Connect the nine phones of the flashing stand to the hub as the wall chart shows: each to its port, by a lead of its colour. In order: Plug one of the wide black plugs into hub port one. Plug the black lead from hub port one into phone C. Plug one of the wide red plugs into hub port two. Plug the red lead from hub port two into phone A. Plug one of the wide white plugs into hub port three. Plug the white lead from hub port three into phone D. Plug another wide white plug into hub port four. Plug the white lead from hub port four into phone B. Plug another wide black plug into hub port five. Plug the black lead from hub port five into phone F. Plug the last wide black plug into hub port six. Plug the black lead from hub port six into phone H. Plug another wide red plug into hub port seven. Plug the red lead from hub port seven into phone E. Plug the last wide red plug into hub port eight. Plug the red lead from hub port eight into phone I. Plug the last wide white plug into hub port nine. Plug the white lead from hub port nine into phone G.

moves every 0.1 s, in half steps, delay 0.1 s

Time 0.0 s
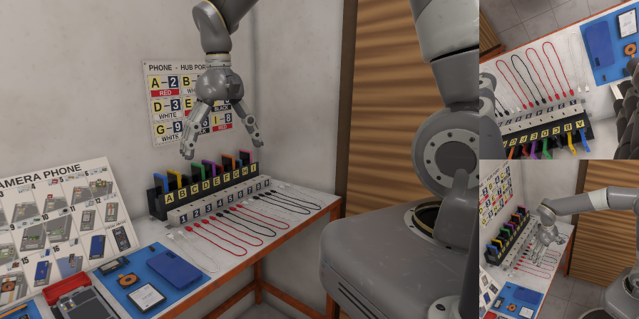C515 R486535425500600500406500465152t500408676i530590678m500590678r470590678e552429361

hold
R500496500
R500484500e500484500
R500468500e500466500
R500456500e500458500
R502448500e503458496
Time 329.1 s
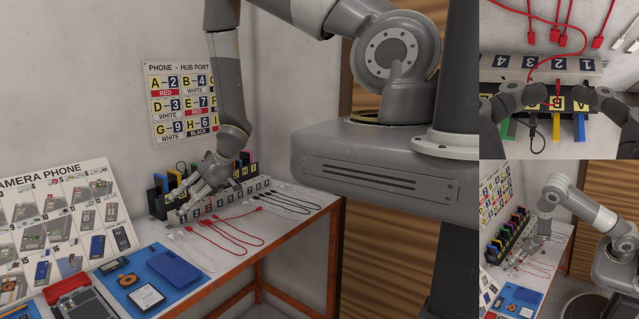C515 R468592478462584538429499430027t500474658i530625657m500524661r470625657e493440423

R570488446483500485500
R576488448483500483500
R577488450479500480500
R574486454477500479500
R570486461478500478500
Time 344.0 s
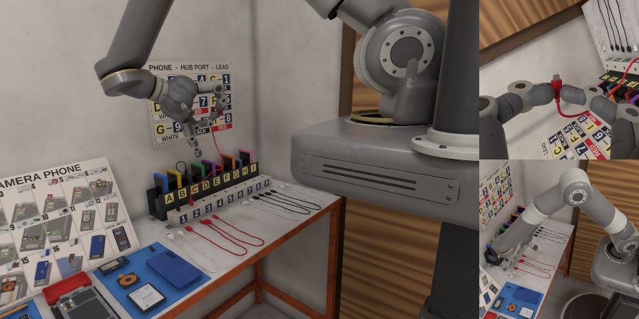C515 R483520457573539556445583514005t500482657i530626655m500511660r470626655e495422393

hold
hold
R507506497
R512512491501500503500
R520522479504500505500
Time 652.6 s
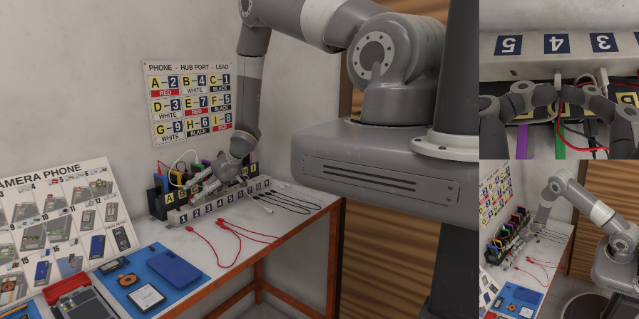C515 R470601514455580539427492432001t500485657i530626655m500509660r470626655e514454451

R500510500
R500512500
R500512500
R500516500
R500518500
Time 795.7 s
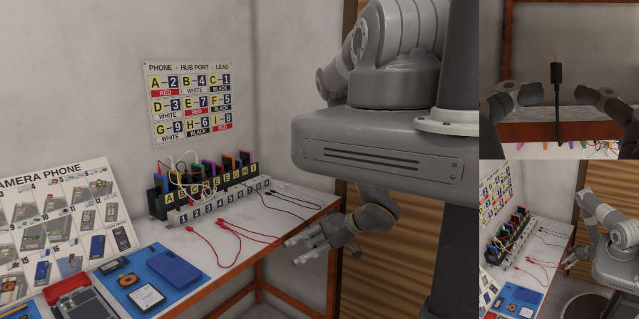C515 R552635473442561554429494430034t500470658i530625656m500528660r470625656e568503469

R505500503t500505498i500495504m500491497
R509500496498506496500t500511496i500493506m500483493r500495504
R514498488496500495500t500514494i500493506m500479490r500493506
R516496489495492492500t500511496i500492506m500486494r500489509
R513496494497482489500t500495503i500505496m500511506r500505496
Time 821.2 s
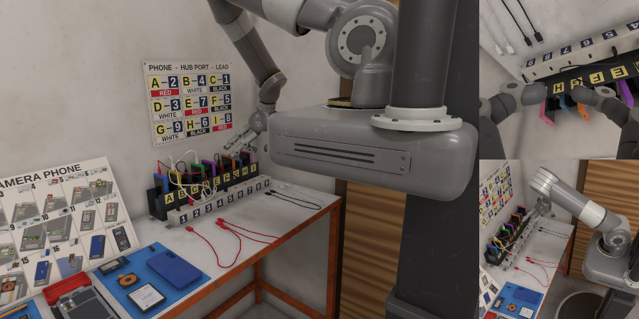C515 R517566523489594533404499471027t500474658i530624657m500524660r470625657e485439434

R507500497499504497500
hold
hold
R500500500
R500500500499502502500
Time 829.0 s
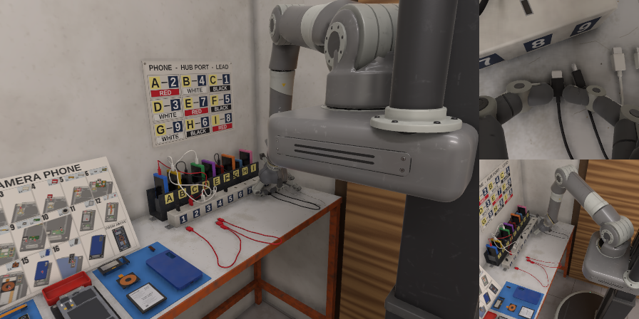C515 R525616540493585553594488533009t500481657i530624658m500514659r470623658e535463475

Ri500494505m500494498r500497503
Rt500504499i500494504r500494504
Ri500495504m500493497r500494505
Rt500505498i500496503m500492496r500495504
Rt500506498i500497503m500491496r500493505
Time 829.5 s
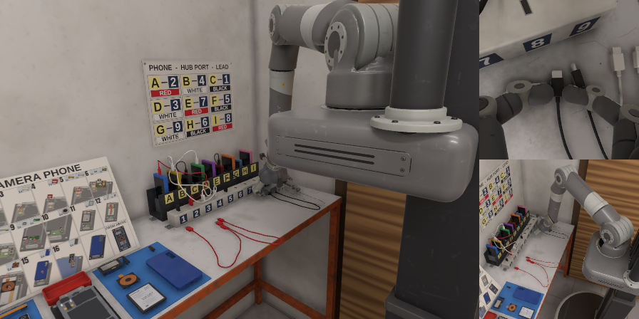C515 R525616540493585553594487533009t500481658i530615665m500514660r470619662e535463475

Ri500512490r500508493
Ri500511491r500508493
Ri500509493
Ri500505495
hold
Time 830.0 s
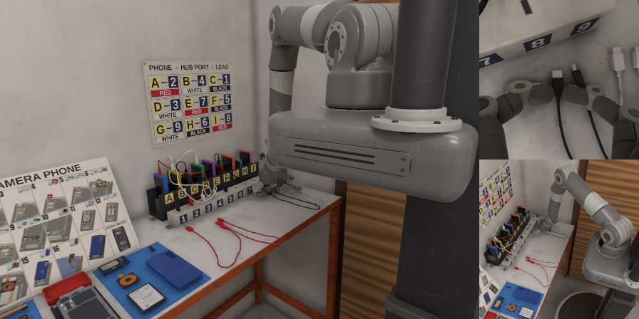C515 R525616540493585553594487533009t500482658i530625657m500514660r470626656e535463475

Ri500503497
hold
hold
hold
hold
R500496500
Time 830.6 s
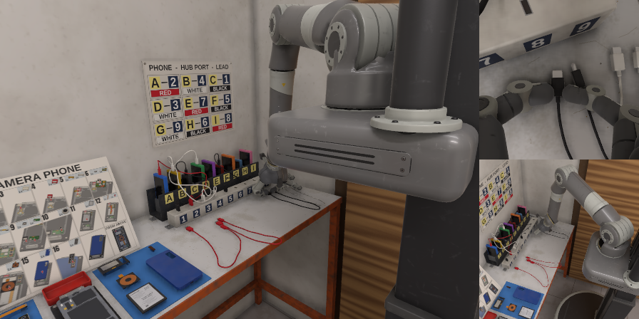C515 R525616540493585553594487533009t500482658i530625656m500514660r470626656e535463475

R500486500
R499476502
R500468500
R500464500
R500464500
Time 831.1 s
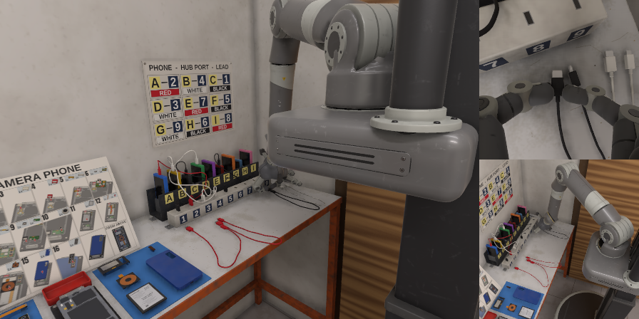C515 R525611540493584553594487533008t500482658i530625656m500514660r470626656e535459474

R500478500
hold
hold
R500500500
hold
R499498497500498500500
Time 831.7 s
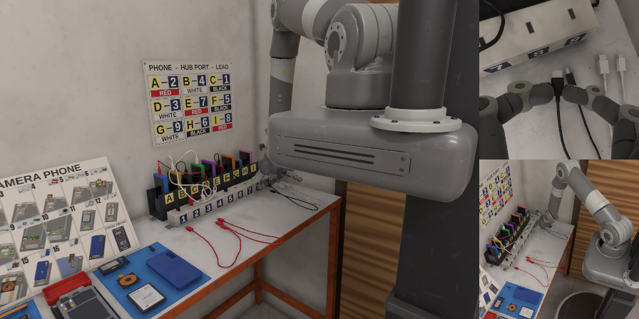C515 R525607540493585553594487533008t500482658i530625656m500514660r470626656e536454473

R500496496499496497500
R501490494498490492500
R502484489497482489500
R501478482497478486500
R503476479496474484500
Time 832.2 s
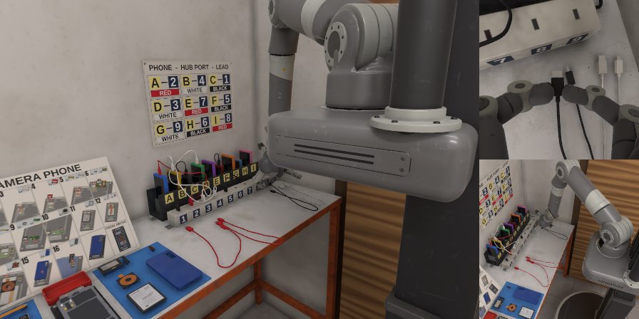C515 R525605539493585551590483541008t500482658i530625656m500514660r470626656e535452471

R502474480496470484500
R503474479496470484500
R505472480497470482500
R503474479494470483500
R502474478494470483500
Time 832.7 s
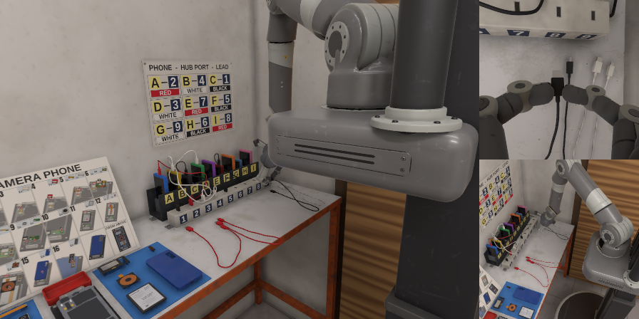C515 R527597533493588547571471564008t500482658i530625656m500514660r470626656e531443467

R505474480496470484500
R506476478495470485500
R505474480495468485500
R505474480495468485500
R506476478495468485500
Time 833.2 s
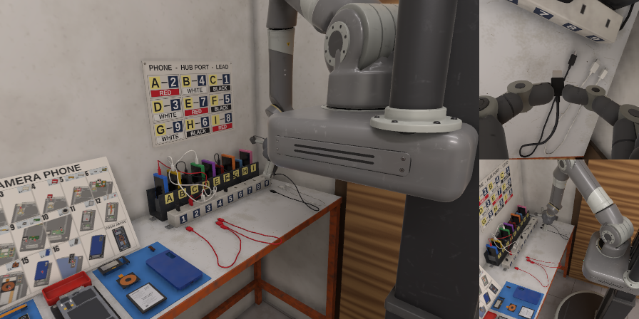C515 R528590526494591541543465583008t500482658i530625656m500514660r470626656e531435462

R506476478495468485500
R505476480495470485500
R506476483497470486500
R505478480496468488500
R506478478494468487500
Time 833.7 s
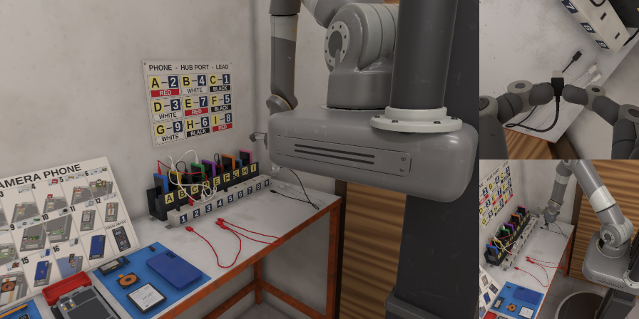C515 R529583520495593536510465593008t500482658i530625656m500514660r470626656e534428458

R507478481494468487500
R507480481494468487500
R507480481495468490500
R507480481495466490500
R509480482495466490500
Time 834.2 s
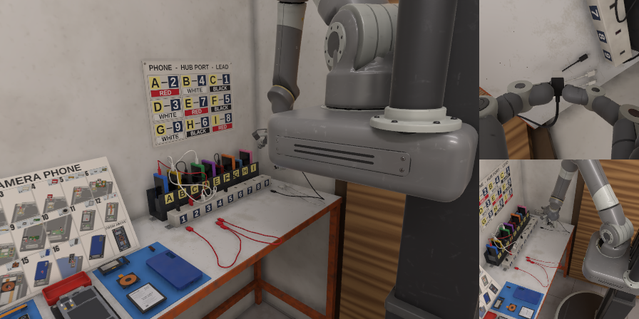C515 R531577515496595530476470592008t500482658i530625656m500514660r470626656e541421454

R509482482495468490500
R509482482495468490500e552488491
R507484481493468491500e555490494
R509484482493468491500e551492493
R508484484493466491500
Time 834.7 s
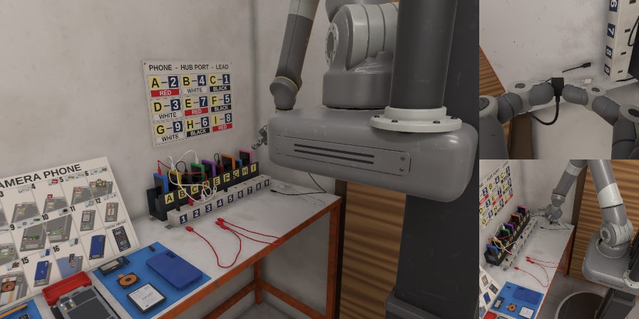C515 R534572509497597524445478580008t500482658i530625656m500514660r470626656e553417451

R508484484493466491500
R509486482494468494500
R509488482494468494500
R509486485494466494500
R509486485494466494500
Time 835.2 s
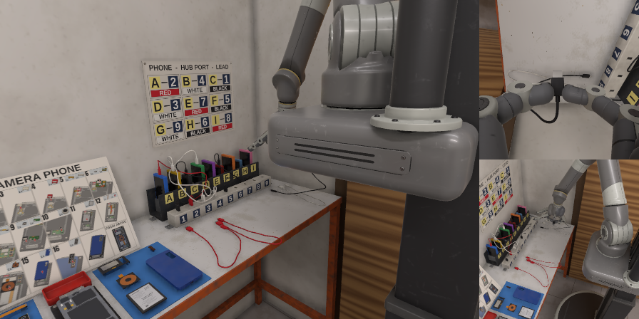C515 R536568504498598518420487559008t500482658i530625656m500514660r470626656e564415448

R509488485494466494500
R508488484494466494500
R508488484494466494500
R510488483494466494500
R512488484493468496500
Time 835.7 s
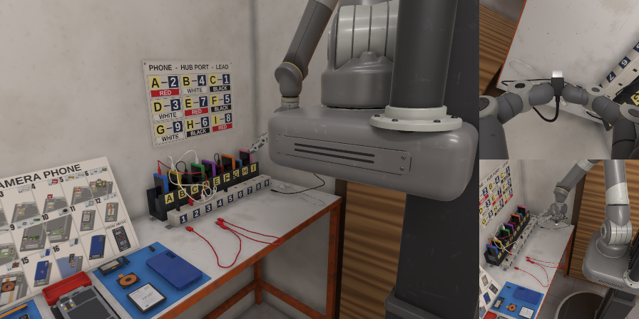C515 R538564500498599512404495529008t500482658i530625656m500514660r470626656e572414445

R509488485493468496500
R508490486495468497500
R507492488495472497500
R506494490495480497500
R503496495497486498500
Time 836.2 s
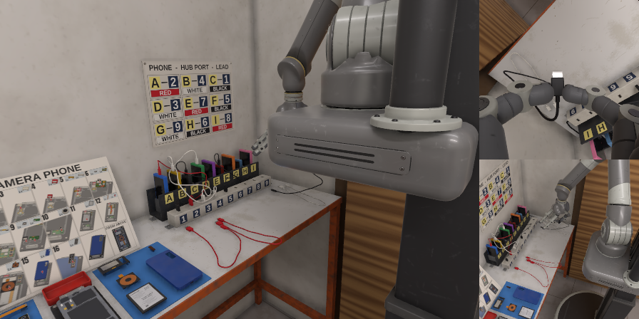C515 R541561495499600506400499498008t500482658i530625656m500514660r470626656e578414443

R501498498498492499500
R501498498
hold
hold
hold
